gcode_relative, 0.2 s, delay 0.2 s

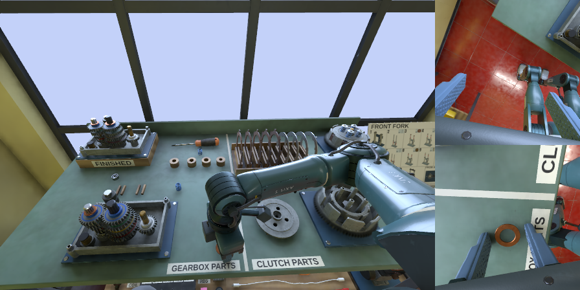R 303 -115 12, 0 0 -100, -100 4 0, 47. L 319 368 270, -1 0 -100, 0 -100 0, 110. Base. Head -20 38. Camera 110 -30 493, 74 -27 -61, -34 -94 0

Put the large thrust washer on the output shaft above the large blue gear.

T1 G91 G1 X0.0 Y0.0 Z0.0 A-0.1 B-0.1 C-0.1 S2.9
